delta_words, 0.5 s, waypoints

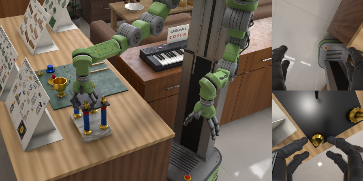R -196 978 1245, 0 100 0, 100 0 -7, 40, tips 18 -28 147, 18 28 146, -18 28 147, -18 -28 146. L 346 1048 1195, 0 100 0, -78 0 63, 126, tips 18 74 147, 18 -74 147, -18 -74 147, -18 74 147. Base. Camera 1956, 2 58 82, 100 -4 0

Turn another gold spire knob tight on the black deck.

R right 13 away 5 ccw 44 open 1t500501500i500500500m500500500r500500500 L right 1 away 1 tipaway 0 B500500500
